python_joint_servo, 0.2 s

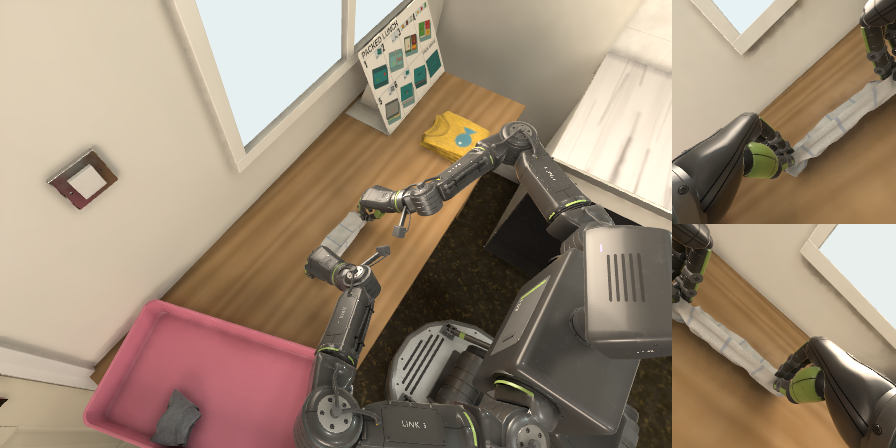R joints 89 40 -93 114 41 -70 76, 534 -95 69, 19 3 -98, 97 14 20, 0, tips 16 41 125, 20 53 126, 7 49 126, -13 47 122, -28 49 109. L joints 111 36 -121 114 45 -56 92, 536 103 69, 19 -4 -98, -97 13 -20, 0, tips 16 -41 125, 22 -53 126, 5 -48 126, -12 -47 122, -28 -49 110. Torso joints 285. Base. Camera 275 387 980, 30 -39 -87, -80 -60 -1
right.servo_j([1.545, 0.694, -1.616, 1.990, 0.716, -1.228, 1.325])
right.gripper.move(0.000)
right.move_thumb(0.016, 0.041, 0.125)
right.move_index(0.020, 0.053, 0.126)
right.move_middle(0.007, 0.049, 0.126)
right.move_ring(-0.013, 0.047, 0.122)
right.move_little(-0.028, 0.049, 0.109)
left.servo_j([1.946, 0.622, -2.107, 1.991, 0.789, -0.969, 1.610])
left.gripper.move(0.000)
left.move_thumb(0.016, -0.041, 0.125)
left.move_index(0.022, -0.053, 0.126)
left.move_middle(0.005, -0.048, 0.126)
left.move_ring(-0.012, -0.047, 0.122)
left.move_little(-0.028, -0.049, 0.110)
torso.move(0.285)
base.move(0.000, 0.000, 0.000)

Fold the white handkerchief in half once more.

right.servo_j([1.484, 0.721, -1.641, 2.095, 0.560, -1.264, 1.419])
right.move_thumb(0.019, 0.070, 0.111)
right.move_index(0.019, 0.036, 0.118)
right.move_middle(0.005, 0.039, 0.121)
left.servo_j([1.884, 0.657, -2.113, 2.098, 0.610, -1.047, 1.728])
left.move_thumb(0.019, -0.070, 0.111)
left.move_index(0.019, -0.032, 0.117)
left.move_middle(0.005, -0.040, 0.121)
